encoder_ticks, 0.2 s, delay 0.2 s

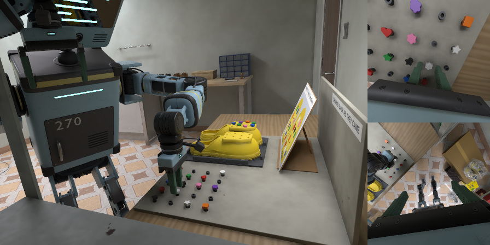R joints 139 26 -72 95 -63 115 -101, 419 -107 407, 0 0 -100, 0 -100 0, 110. L joints 107 29 -94 90 -97 82 -89, 530 130 42, 0 -1 -100, 49 -87 1, 32. Torso joints 425. Base. Camera 1091 -239 440, -77 58 -28, 62 78 -10
3630,2340,1228,3130,1327,3351,897,110,3267,2376,976,3076,947,2977,1039,32,425,0,0,2048

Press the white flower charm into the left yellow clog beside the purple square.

3630,2340,1228,3129,1327,3351,897,110,3261,2374,973,3072,941,2971,1037,32,425,0,0,2048
